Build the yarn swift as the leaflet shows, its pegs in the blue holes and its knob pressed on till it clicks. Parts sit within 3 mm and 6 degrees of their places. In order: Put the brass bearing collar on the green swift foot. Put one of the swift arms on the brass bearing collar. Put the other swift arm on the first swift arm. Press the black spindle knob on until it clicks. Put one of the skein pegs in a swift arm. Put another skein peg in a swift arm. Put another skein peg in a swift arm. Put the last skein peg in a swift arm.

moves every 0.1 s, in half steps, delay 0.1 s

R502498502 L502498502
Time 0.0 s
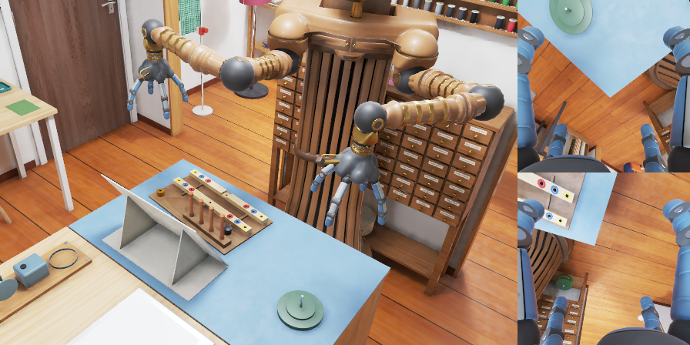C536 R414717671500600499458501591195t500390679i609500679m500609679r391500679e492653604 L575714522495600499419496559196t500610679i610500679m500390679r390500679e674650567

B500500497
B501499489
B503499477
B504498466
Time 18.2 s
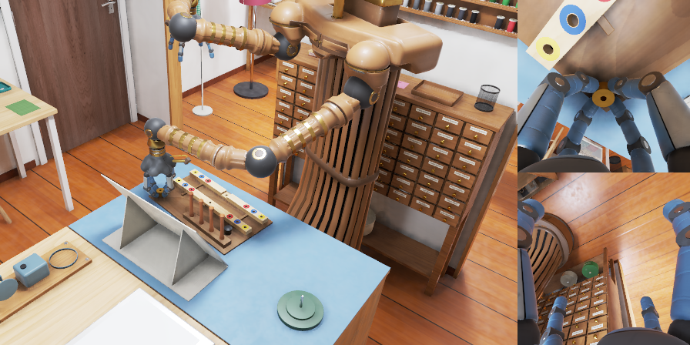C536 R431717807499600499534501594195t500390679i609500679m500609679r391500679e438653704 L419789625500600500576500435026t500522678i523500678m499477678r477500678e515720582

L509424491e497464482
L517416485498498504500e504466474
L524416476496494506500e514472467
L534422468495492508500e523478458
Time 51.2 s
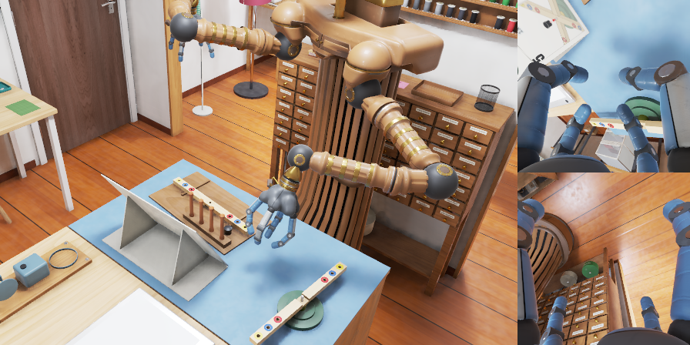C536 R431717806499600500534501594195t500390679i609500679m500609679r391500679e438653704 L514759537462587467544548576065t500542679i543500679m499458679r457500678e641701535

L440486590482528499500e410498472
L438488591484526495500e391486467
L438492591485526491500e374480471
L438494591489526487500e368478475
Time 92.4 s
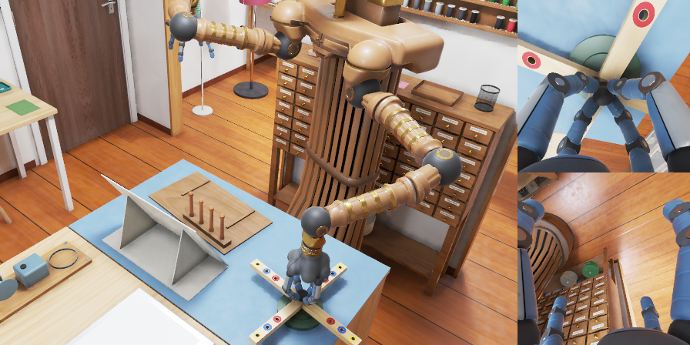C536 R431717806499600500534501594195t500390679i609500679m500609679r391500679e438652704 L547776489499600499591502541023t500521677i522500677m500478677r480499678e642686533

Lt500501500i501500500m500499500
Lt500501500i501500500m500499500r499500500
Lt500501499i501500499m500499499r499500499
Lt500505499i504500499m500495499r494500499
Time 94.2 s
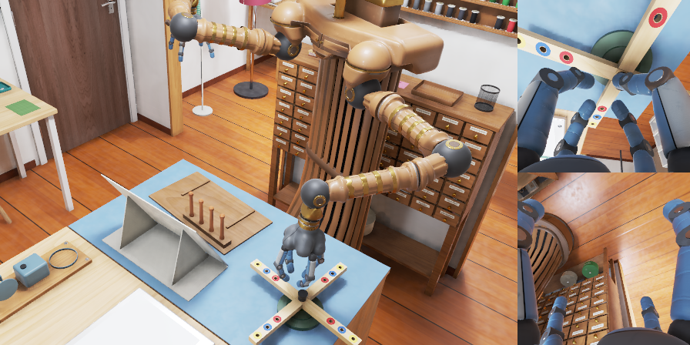C536 R432717806499600500534501594195t500390679i609500679m500609679r391500679e438653704 L538763499486597481593519532042t500531679i531499678m500469679r469500678e649679536

Re500502496 L452480559471514518500e512508505
Re500506496 L448480566471514516500e500514500
Re500506496 L445478568471516516500e488516495
L439478574473516512500e469516486
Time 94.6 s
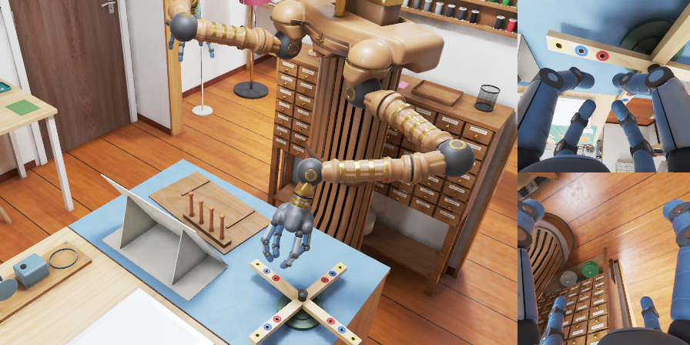C536 R431717806499600500534501594195t500390679i609500679m500609679r391500679e438653704 L526758512471588463592536515042t500531679i531499678m500469679r469500678e650681536

L435476579476516506500e444510476
L429476579486518497500e415490466
Re502502498 L429480579495518490500e397480465
Re500496498 L429478577505518484500e385470468
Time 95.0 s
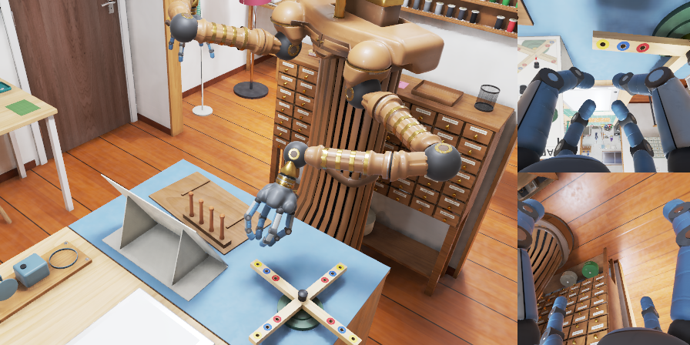C536 R431717806499600500534501594195t500390679i609500679m500609679r391500679e438653704 L511754529467584457593536499042t500531679i531499678m500469679r469500678e634680530

Re500496498 L431480575513516479500e378464472
L438488566518516477500e384470482
L444486558522514474500
L448486554524514474500
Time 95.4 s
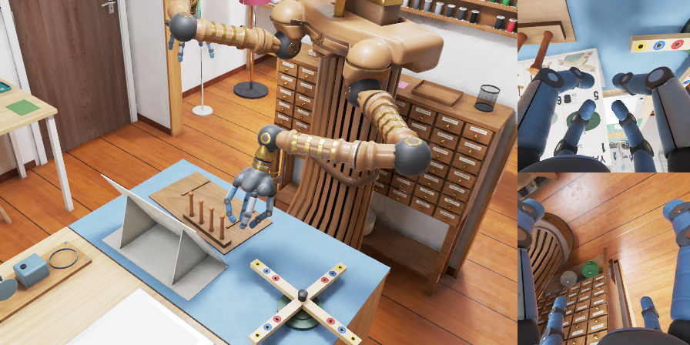C536 R431717806499600500534501594195t500390679i609500679m500609679r391500679e438652704 L497751544478593471597520491042t500531679i531499678m500469679r469500678e610673526

L449488552526514476500
L449488550527514478500
L453492549527514478500e410504506
L459502545523512482500e416506510
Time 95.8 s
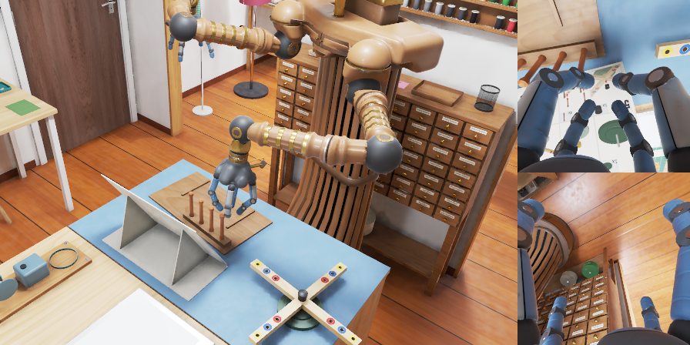C536 R431717807499600500534501594195t500390679i609500679m500609679r391500679e438652704 L487749556493599491598505483042t500531679i531499678m500469679r469500678e590672527

L466516534517508487500
L483528519509504491500
L496532506504502498500
L504522500
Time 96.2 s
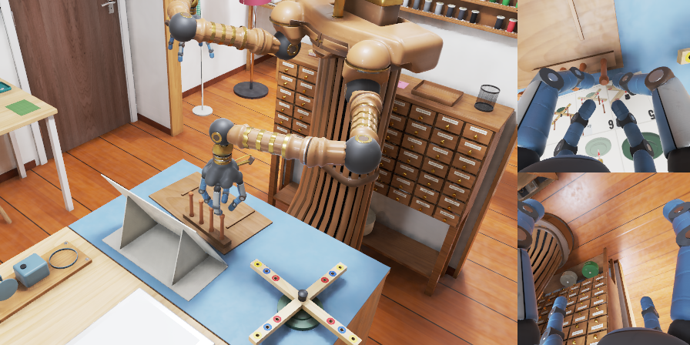C536 R431717807499600500534501594195t500390679i609500679m500609679r391500679e438653704 L482754561501600500598499479042t500531679i531499678m500469679r469500678e581676528

hold
hold
hold
hold
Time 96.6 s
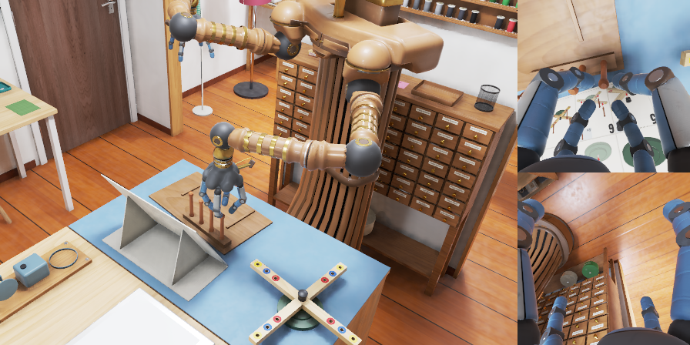C536 R431717807499600500534501594195t500390679i609500679m500609679r391500679e438653704 L482756561500600500598500479042t500531679i531499678m500469679r469500678e581677528

hold
hold
L504500498
hold
hold
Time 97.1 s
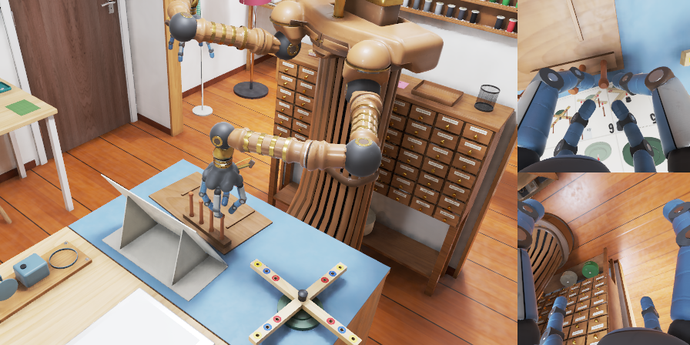C536 R431717807499600500534501594195t500390679i609500679m500609679r391500679e438653704 L482756560500600500598500479042t500531679i531499678m500469679r469500678e582677528

L502498502
hold
L502504502t500496500i496501500m500504500r504500500
L502518502
L502528502t500499500i499500500m500501500r500501500
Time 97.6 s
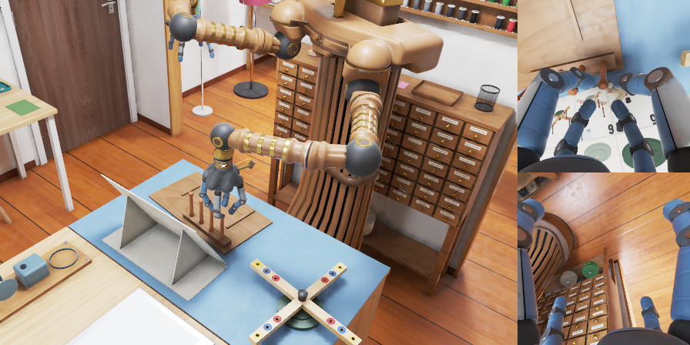C536 R431717807499600499534501594195t500390679i609500679m500609679r391500679e438653704 L483758561500600500598500479036t500528679i529500679m500472679r471500678e582679528

L502534502t500493497i490500496m500510496r510500496
L502532502t500499500i499500500m500501500r501500500
L502528502t500496498i494500497m500506497r506500497e490514503
L502520502t500492496i488500494m500512494r512500494e490510503
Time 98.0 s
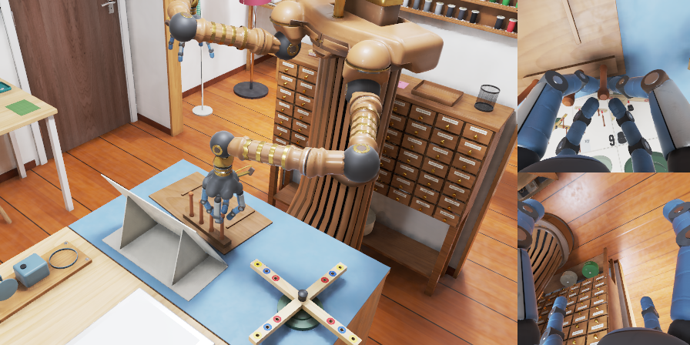C536 R431717807499600500534501594195t500390679i609500679m500609679r391500679e438652704 L483765561500600500598500479029t500525678i524500677m500476677r476500677e581682528

L502512502t500502501i503500502m500497502r497500502e492508503
L502506502r494500504e494506500
L502502500r491500505
hold
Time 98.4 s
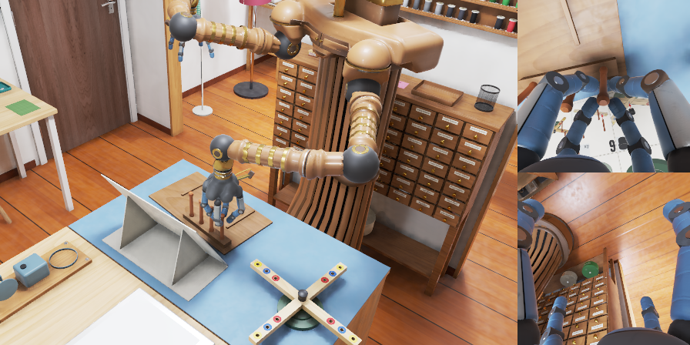C536 R431717807499600499534501594195t500390679i609500679m500609679r391500679e438653704 L483767561500600500598500479032t500526678i526500679m500475679r474500678e581684528

hold
hold
hold
hold
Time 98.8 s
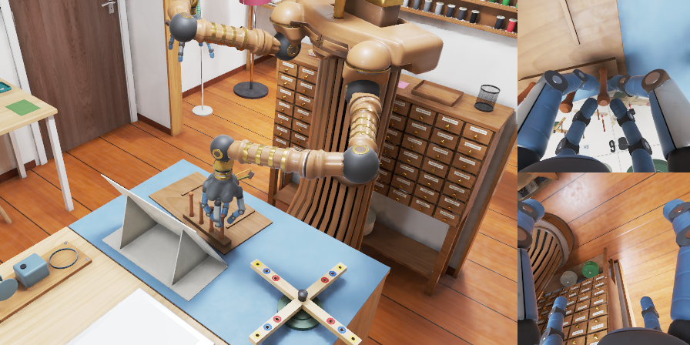C536 R431717807499600500534501594195t500390679i609500679m500609679r391500679e438653704 L482767561500600500598500479033t500526679i527500679m500474679r473500679e581683528

Lt500495500i495500500m500505500r505500500
L502498502t500490500i489500500m500511500r511500500
Lt500488500i487500500m500513500r513500500
Lt500498499i496500498m500504498r504500498
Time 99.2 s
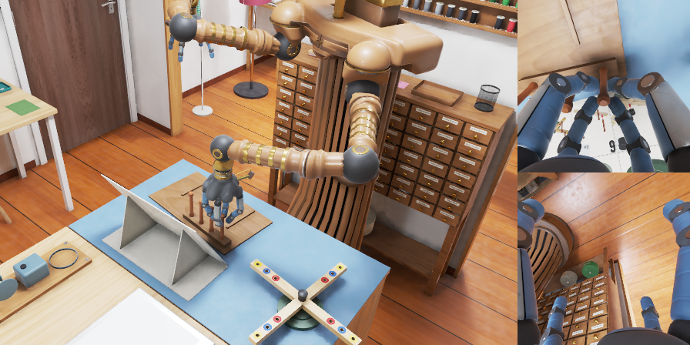C536 R431717807499600500534501594195t500390679i609500679m500609679r391500679e438653704 L482767561500600500598500479016t500518679i518500680m500482680r481500680e581683528

Lt500493496i489500494m500511494r511500494
Lt500497500i497500500m500503500r503500500
Lt500495498i493500497m500508497r508500497
Lt500491495i485500492m500515492r515500492
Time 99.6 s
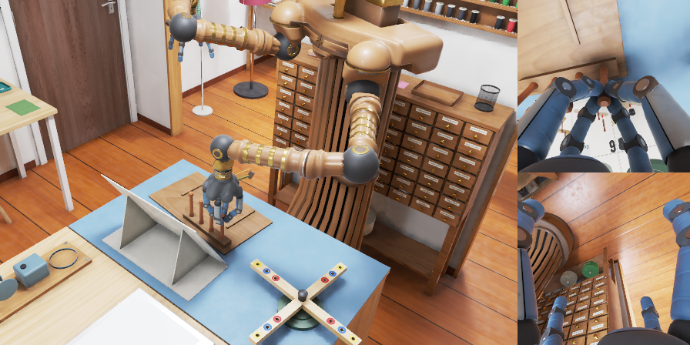C536 R431717807499600500534501594195t500390679i609500679m500609679r391500679e438653704 L482767561500600500598500479009t500515679i514500679m500486679r486500679e581683528

Lt500486491i479500486m500522486r521500486
Lt500487492m500520487
Lt500488493r519500488
Li481499488
Lm499519488
hold
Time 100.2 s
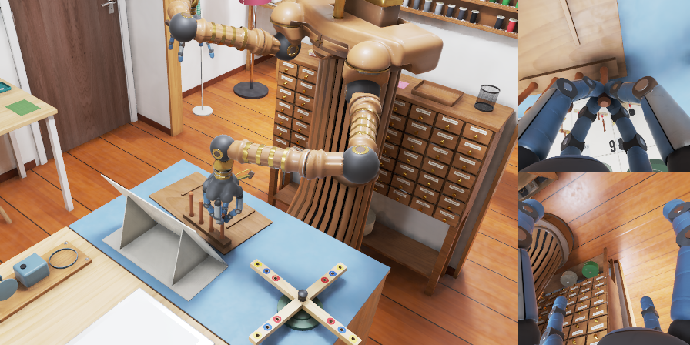C536 R431717807499600500534501594195t500390679i609500679m500609679r391500679e438653704 L482767561500600500598500479006t500514677i513500677m500488677r487500677e581683528

hold
L502476500
L506454498
L523446482492496505500
L540452463485490509500e552458492
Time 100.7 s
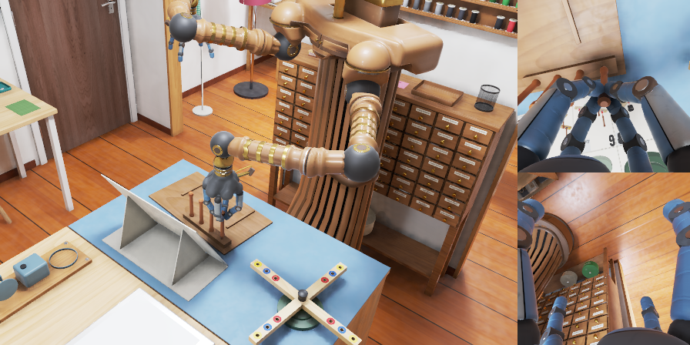C536 R431717807499600500534501594195t500390679i609500679m500609679r391500679e438653704 L483761560499600499598500479006t500514677i513500677m500488677r487500677e584679527

L557464448479486514500
L566478439475484518500
L570486435473484520500
L568486433473484520500e592484504
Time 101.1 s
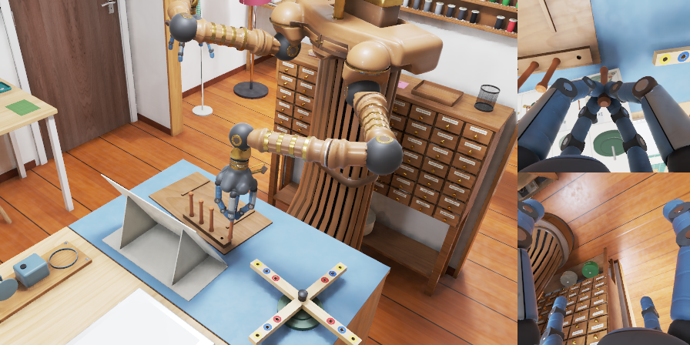C536 R431717807499600499534501594195t500390679i609500679m500609679r391500679e438653704 L495754548489598482599509489006t500514677i513500677m500488677r487500677e604673526

L568486433475484520500
L570486435475484522500
L573486433477482522500e603504517
L575486429481482519500
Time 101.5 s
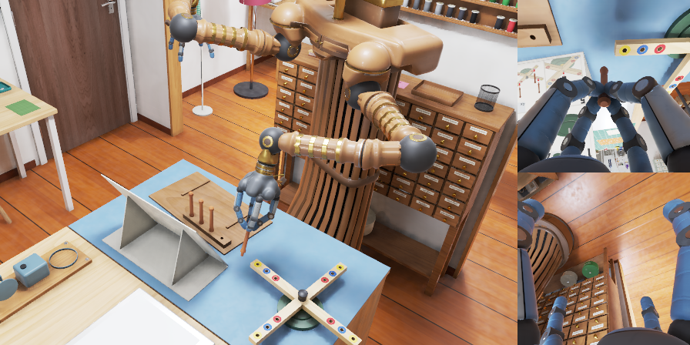C536 R431717807499600499534501594195t500390679i609500679m500609679r391500679e438653704 L509751532477590462597524498006t500514677i513500677m500488677r487500677e627672529

L575486427487484517500
L573490427493484515500e597516533
L573486425499484512500e591508538
L573488423505484510500e583504538
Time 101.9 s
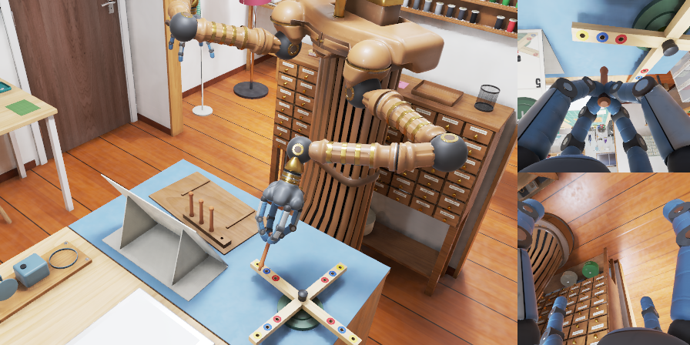C536 R432717806499600499534501594195t500390679i609500679m500609679r391500679e438653704 L525748515472583452593536508006t500514677i513500677m500488677r487500677e650674536

L573488425508484505500e564502534
L573488423514484503500e550492529
L573492423520484499500e536484522
L573490423524482496500e519482513
